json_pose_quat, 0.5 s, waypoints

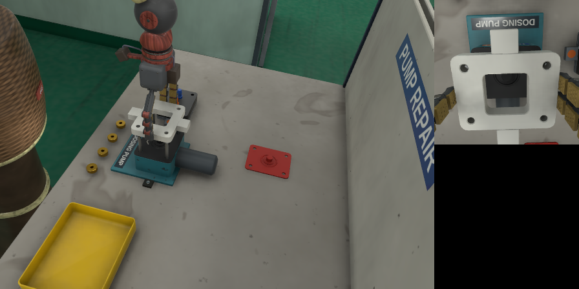R 527 -185 147, 0 0 -100, 36 93 0, 123. Camera 524 -852 737, 16 69 -71, 99 -13 10
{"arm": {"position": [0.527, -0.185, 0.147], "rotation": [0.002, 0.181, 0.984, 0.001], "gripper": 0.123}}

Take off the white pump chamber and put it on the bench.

{"arm": {"position": [0.541, -0.254, 0.174], "rotation": [-0.001, 0.181, 0.984, 0.001], "gripper": 0.110}}
